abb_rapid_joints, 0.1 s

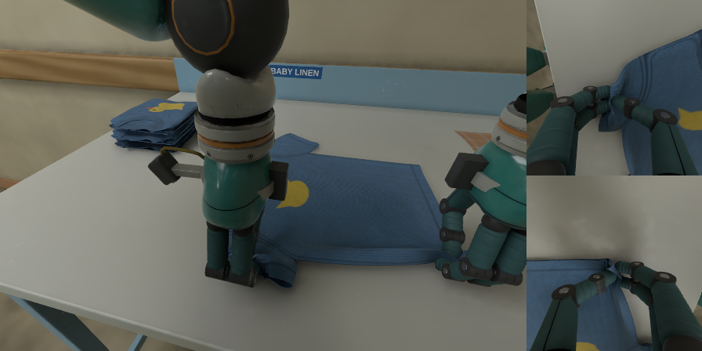R joints 71 51 -76 106 74 -78 -110, 415 -150 813, 0 0 -100, -100 -1 0, 0, tips 0 -6 138, 12 9 142, -12 9 142. L joints 87 44 -95 114 -103 67 91, 354 84 815, 0 0 -100, 100 1 0, 0, tips 0 6 138, 12 -10 142, -12 -11 142. Torso joints 482. Base. Head 14 35. Camera 193 22 1054, 79 20 -58, 25 -97 0
T_ROB_R: MoveAbsJ [71.5,51.1,-76.2,105.6,74.5,-78.3,-110.4], vmax, fine, tool0;
T_ROB_R: g_MoveTo 0.0;
T_ROB_R: Set_thumb [0.0,-5.6,137.9];
T_ROB_R: Set_index [11.5,9.0,141.9];
T_ROB_R: Set_middle [-11.5,9.0,141.9];
T_ROB_L: MoveAbsJ [87.1,44.3,-95.4,114.2,-103.0,67.5,91.0], vmax, fine, tool0;
T_ROB_L: g_MoveTo 0.0;
T_ROB_L: Set_thumb [0.0,6.2,138.1];
T_ROB_L: Set_index [11.5,-10.5,142.0];
T_ROB_L: Set_middle [-11.5,-10.6,141.9];
Set_torso [482.5];
Set_base [0.0,0.0,0.0];
Set_head [14.4,35.4];

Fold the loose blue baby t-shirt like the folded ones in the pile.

T_ROB_R: MoveAbsJ [71.5,51.0,-76.1,105.4,74.7,-78.4,-110.6], vmax, fine, tool0;
T_ROB_R: Set_thumb [0.0,0.1,137.6];
T_ROB_R: Set_index [11.5,2.6,140.8];
T_ROB_R: Set_middle [-11.5,2.2,140.8];
T_ROB_L: MoveAbsJ [87.1,44.3,-95.4,114.2,-103.1,67.5,91.1], vmax, fine, tool0;
T_ROB_L: Set_thumb [0.0,0.3,137.5];
T_ROB_L: Set_index [11.5,-3.3,141.2];
T_ROB_L: Set_middle [-11.5,-3.2,141.1];
Set_base [-0.2,-0.1,0.0];
